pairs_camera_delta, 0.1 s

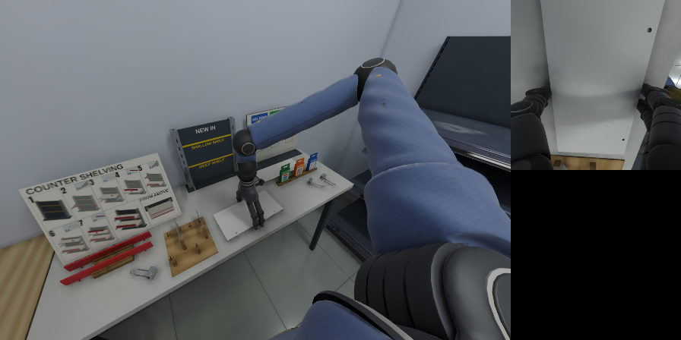R -32 192 789, 0 79 61, 55 51 -66, 148, tips 0 -86 176, 15 85 178, -15 84 178. Base. Camera 657, 0 -79 -61

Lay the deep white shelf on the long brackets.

position x=+0 y=+0 z=+0 grip=-19 thumb thumb_x=+0 thumb_y=+28 thumb_z=+5 index index_x=+0 index_y=-21 index_z=+5 middle middle_x=+0 middle_y=-20 middle_z=+5 | base forward=+0 left=+0 turn_left=+0.0
